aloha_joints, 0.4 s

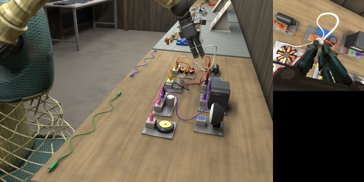R joints 135 -4 24 78 -44 -42 55, 945 2 157, 44 -11 -89, -15 -99 5, 12. Torso joints 489. Base. Camera 755 -1140 501, -8 89 -44, 100 10 0
[2.350, -0.068, 0.425, 1.362, -0.772, -0.742, 0.953, 0.10, 0.489, 0.000, 0.000, 0.000]

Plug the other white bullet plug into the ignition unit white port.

[2.302, -0.142, 0.299, 1.369, -0.817, -0.532, 1.131, 0.00, 0.489, 0.000, 0.000, 0.000]
